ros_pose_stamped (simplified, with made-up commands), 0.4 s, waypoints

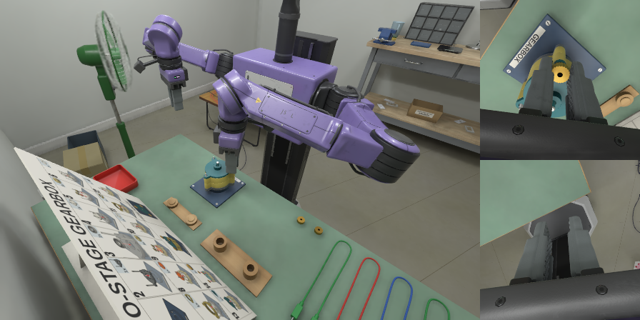R 376 -189 152, 0 0 -100, -28 -96 0, 22. L 427 112 92, 0 0 -100, 85 52 0, 19. Camera 770 424 501, -59 -49 -64, -66 75 3
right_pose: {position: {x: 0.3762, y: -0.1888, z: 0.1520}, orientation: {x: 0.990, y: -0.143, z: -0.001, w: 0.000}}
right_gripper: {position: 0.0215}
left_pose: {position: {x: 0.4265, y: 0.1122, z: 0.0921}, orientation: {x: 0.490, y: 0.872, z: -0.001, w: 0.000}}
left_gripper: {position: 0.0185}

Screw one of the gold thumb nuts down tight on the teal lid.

right_pose: {position: {x: 0.3764, y: -0.1885, z: 0.1520}, orientation: {x: 0.990, y: -0.143, z: -0.001, w: 0.000}}
left_pose: {position: {x: 0.4266, y: 0.1121, z: 0.0900}, orientation: {x: 0.865, y: 0.502, z: -0.001, w: 0.000}}
left_gripper: {position: 0.0003}
